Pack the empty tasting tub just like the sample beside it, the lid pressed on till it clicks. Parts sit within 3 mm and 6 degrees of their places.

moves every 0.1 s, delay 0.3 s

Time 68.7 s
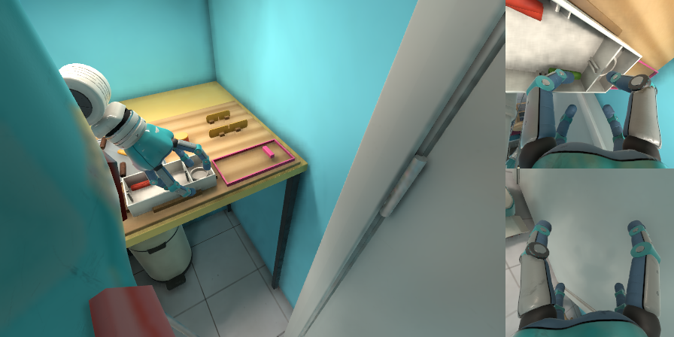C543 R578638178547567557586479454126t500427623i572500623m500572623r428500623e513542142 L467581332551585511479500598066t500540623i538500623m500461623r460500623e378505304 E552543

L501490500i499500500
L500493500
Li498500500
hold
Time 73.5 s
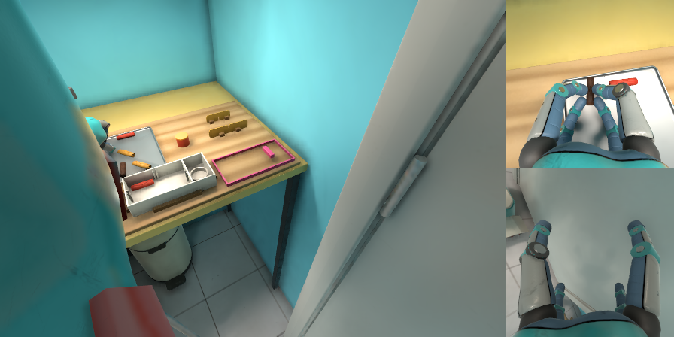C543 R578638178547567557586479454126t500427623i572500623m500572623r428500623e513542142 L402587369476570568550449570017t500514622i514500622m500484623r484500623e374500299 E552543

L499491501
L504484499498495498500r504500498
L512480495495486495500
L521478490492476491500m500504499r504500498
L529476486490466486500m500504498r504500498e509515507
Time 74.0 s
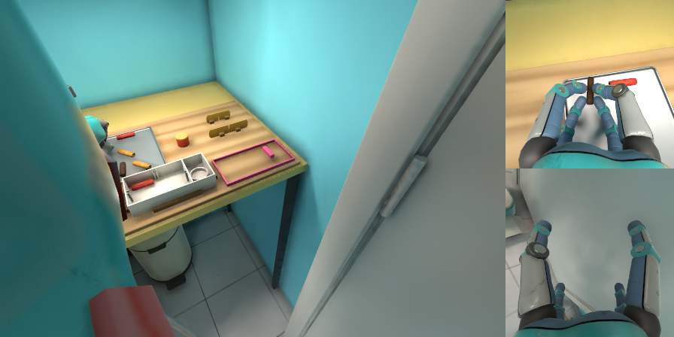C543 R578638178547567557586479454126t500427623i572500623m500572623r428500623e513542142 L401586369476570567550449570017t500514623i515500623m500484624r484500624e373499299 E552543

L534477483490461482500e513527502
L536481481492458479500m500505498r504500498
L535486480495458478500r505500498
L534490480499459478500m500505498
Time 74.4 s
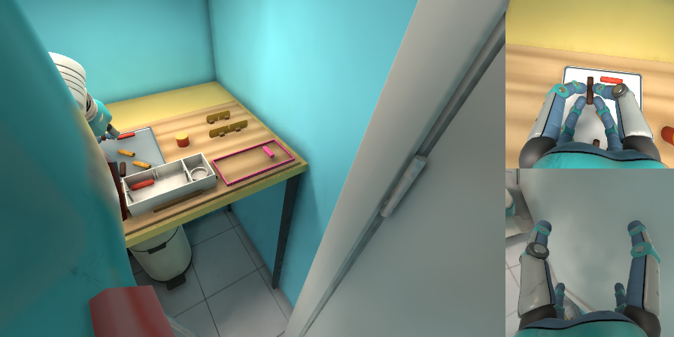C543 R578638178547567557586479454126t500427623i572500623m500572623r428500623e513542142 L409577364466580550517453587017t500514623i515500623m500484624r484500624e375499303 E552543

L533494480503460479500e524540479
L534497480506460479500e527542472
L534501480509461481500e529539468
L534506479513461483500e532536463
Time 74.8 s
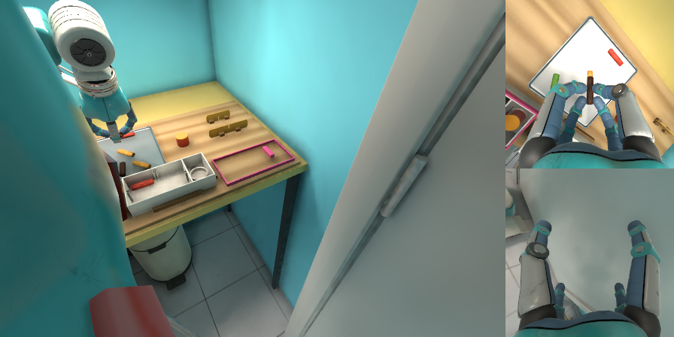C543 R578638178547567557586479454126t500427623i572500623m500572623r428500623e513542142 L424571355472593524450465579017t500514623i515500623m500484624r485500623e382514300 E552543

L533510480514465487500m500505497e533531462
L532514481512471490500m500506497r506500497
L525514486508481494500
L518513490
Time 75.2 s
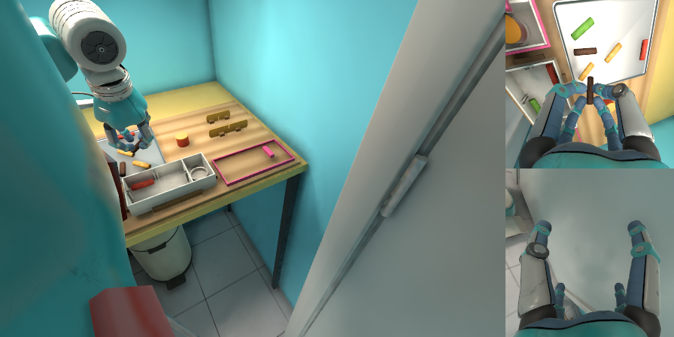C543 R578638178547567557586479454126t500427623i572500623m500572623r428500623e513542142 L440571347485596524408478532016t500514623i515500623m500485624r485500623e395531286 E552543

L510510494
L505506497500500500500
L502503498r508500497
Lr510500497
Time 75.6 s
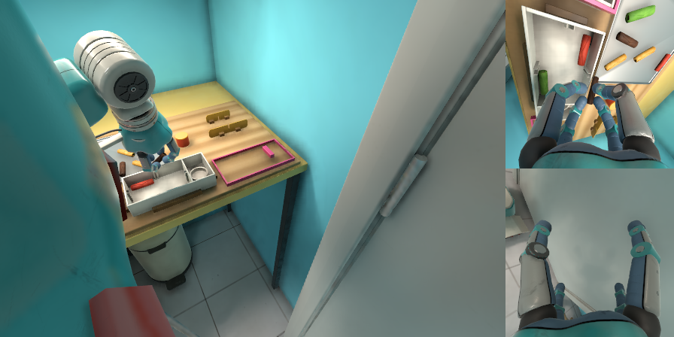C543 R578638178547567557586479454126t500427623i572500623m500572623r428500623e513542142 L451577341486594532401485500015t500514623i515500623m500485623r484500623e405539276 E552543

Lm500502499r511500496
Lr512500496
Lm500501499
Lm500501500r513500495
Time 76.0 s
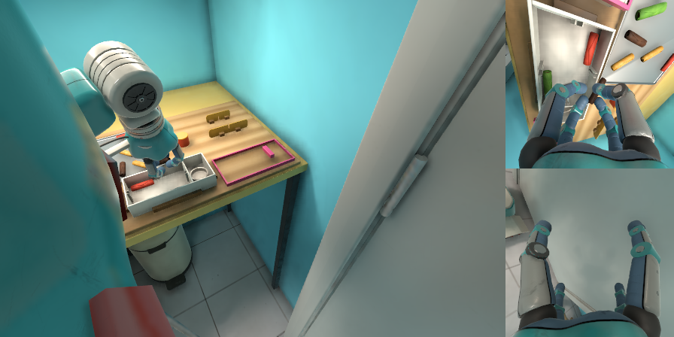C543 R578638178547567557586479454126t500427623i572500623m500572623r428500623e513542142 L452579340486593533401485500013t500514623i515500623m500488622r481500624e406539275 E552543

Lm500501500r514500495
Lm500500499
L500497499m500500499r514500494
L500494499r515500494
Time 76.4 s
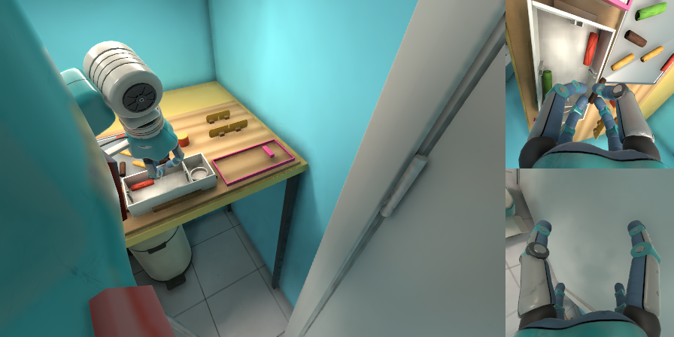C543 R578638178547567557586479454126t500427623i572500623m500572623r428500623e513542142 L452579340486593533401485500014t500514623i515500623m500487623r482500624e406539275 E552543

L500491500r514500494
L500490501m500499501r497500501
L500491501r491500504
L500493501
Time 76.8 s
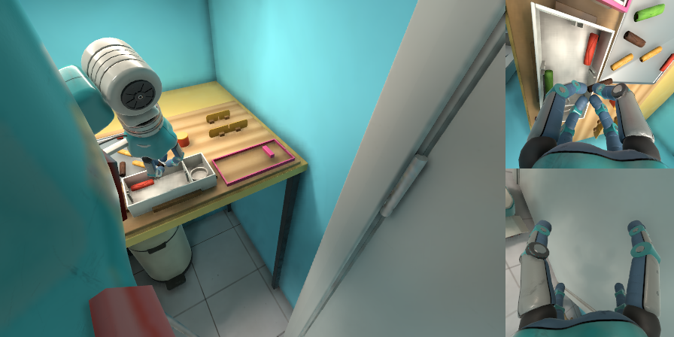C543 R578638178547567557586479454126t500427623i572500623m500572623r428500623e513542142 L452578340486594532401485500014t500514623i515500623m500486622r494500620e406539275 E552543

L500496500r494500502
Lr497500501
L500498500
hold
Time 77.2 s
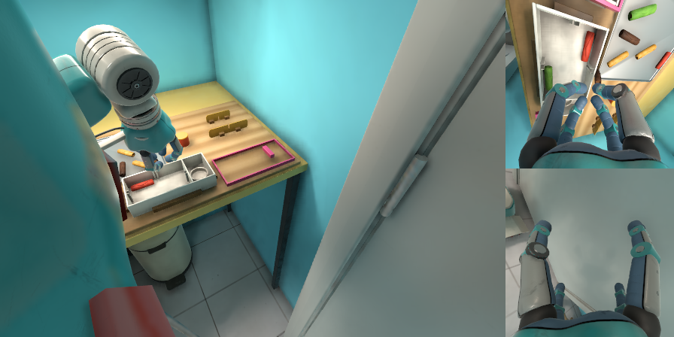C543 R578638178547567557586479454126t500427623i572500623m500572623r428500623e513542142 L452575340486594532401485500016t500514623i515500623m500485623r488500623e406539277 E552543

hold
hold
L498495501500510500500t500508500i507500500m500493500r492500500
L497492502500521499500i508500500m500492500
L494491503500531497500r493500500
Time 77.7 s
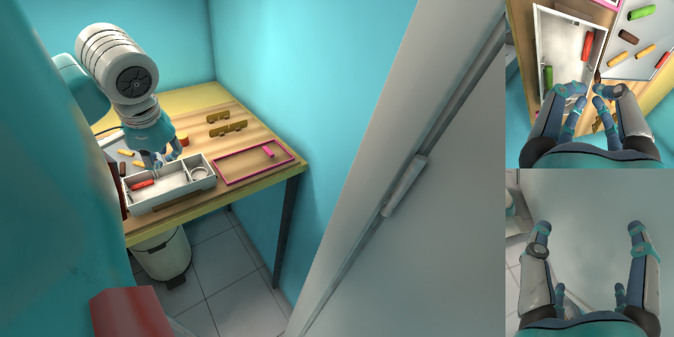C543 R578638178547567557586479454126t500427623i572500623m500572623r428500623e513542142 L452574340486594532401485500016t500514623i515500623m500485623r486500623e406539277 E552543

L493492504499539496500e457467508
L493493505497545494500e455459514
L493495506494546493500e458454522
L493498507492547493500e466453532
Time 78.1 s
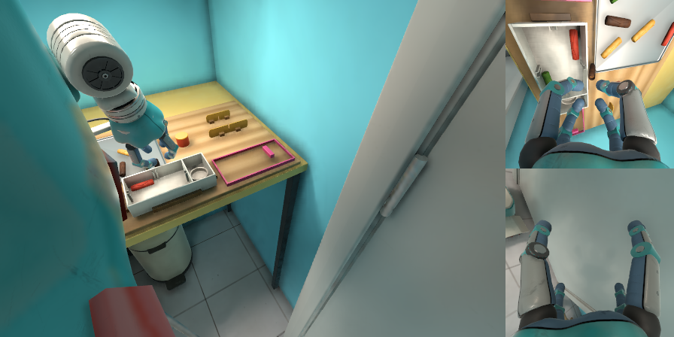C543 R578638178547567557586479454126t500427623i572500623m500572623r428500623e513542142 L451572341500594534407488534030t500522623i522500623m500478623r479500623e397533278 E552543

L494500507490547493500e477457540
L495502508486546493500e491466548
L495504509483546495500e505478553
L497506508483542497500
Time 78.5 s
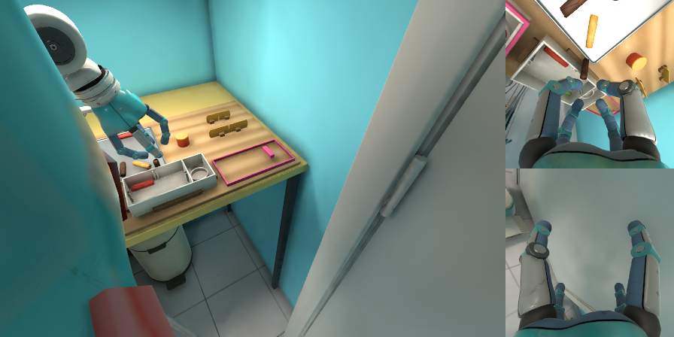C543 R578638178547567557586479454126t500427623i572500623m500572623r428500623e513542142 L448571343527595515449501586032t500522623i523500623m500477623r478500623e379515288 E552543

L498507506484536499500
L498507504490521500500
L498506502
L498505499500501500500
